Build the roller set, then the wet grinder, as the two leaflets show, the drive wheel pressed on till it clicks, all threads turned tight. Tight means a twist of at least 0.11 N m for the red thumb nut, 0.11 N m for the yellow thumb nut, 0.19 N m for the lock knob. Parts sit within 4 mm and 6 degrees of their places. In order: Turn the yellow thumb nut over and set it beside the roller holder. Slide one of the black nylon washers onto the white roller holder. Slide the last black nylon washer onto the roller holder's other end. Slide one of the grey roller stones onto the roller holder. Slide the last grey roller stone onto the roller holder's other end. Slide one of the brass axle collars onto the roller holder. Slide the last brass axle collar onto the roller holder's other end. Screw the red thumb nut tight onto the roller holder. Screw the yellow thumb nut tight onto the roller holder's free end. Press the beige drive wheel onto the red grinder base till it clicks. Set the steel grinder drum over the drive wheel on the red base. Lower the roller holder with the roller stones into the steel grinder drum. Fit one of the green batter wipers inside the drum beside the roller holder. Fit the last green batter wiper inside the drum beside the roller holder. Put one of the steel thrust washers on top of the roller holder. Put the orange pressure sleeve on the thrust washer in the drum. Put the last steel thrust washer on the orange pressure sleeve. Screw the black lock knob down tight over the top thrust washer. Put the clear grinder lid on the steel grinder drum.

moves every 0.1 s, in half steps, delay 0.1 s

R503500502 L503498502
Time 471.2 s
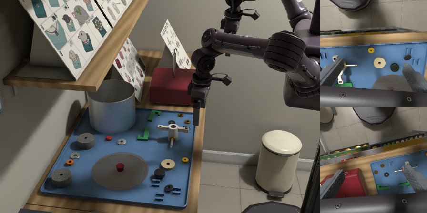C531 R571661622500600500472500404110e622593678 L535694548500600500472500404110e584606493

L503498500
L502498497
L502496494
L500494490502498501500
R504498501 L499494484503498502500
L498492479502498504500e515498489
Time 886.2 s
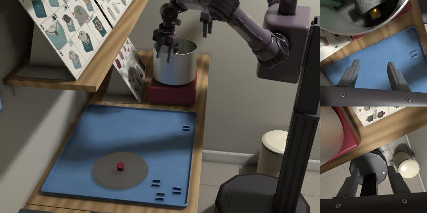C531 R560684723500600500547500588052e627604757 L503686648492600505579510439051e555604586

L471524413506466502500
L469524409508462503500
L468526406508462503500e500546431
L468526404508462503500e502550435
L465526404508462503500
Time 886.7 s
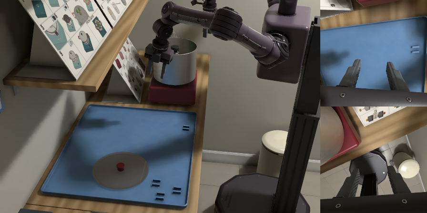C531 R560684723500600500547500588052e627604757 L495693626488599508593515466048e556614566

L467528405509462501500e509548445
L467526405509462501500e510552448
L467526405509462501500
L466526407510462503500
L467526405510462503500e510548468
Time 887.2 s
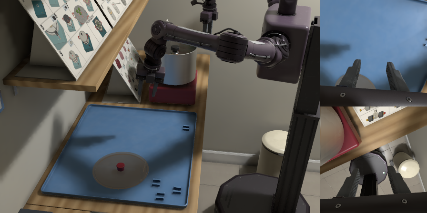C531 R560684723500600500547500588052e627604757 L484702596482598512598517508048e560627550

L468526406509462501500e510548473
L468526406512462501500e507540480
L467526405512462501500
L467526405512462501500
L467526408512462501500
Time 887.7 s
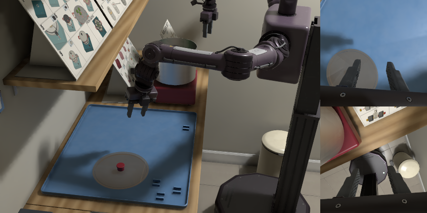C531 R560684722500600500547500588052e627604757 L475710569476596515589515544048e564639542

L469530409513462499500e485522507
L469536412513464499500e479526512
L472550419513464499500
L474562430512464501500
L481570447512468501500
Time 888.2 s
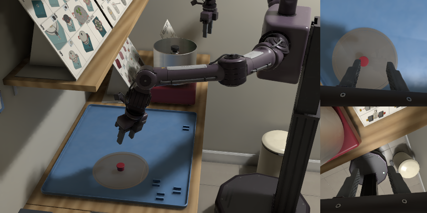C531 R560684722500600500547500588052e627604757 L466722544472594518567506574048e561645543

L489568467510474500500
L498550486507482500500
L501530498504488501500
L503512502
hold
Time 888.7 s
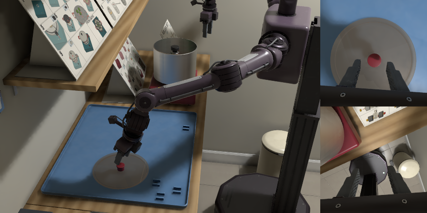C531 R560684723500600500547500588052e627604757 L464736538469593519552500585048e557652546

hold
hold
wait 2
L505496506
hold
L504496505
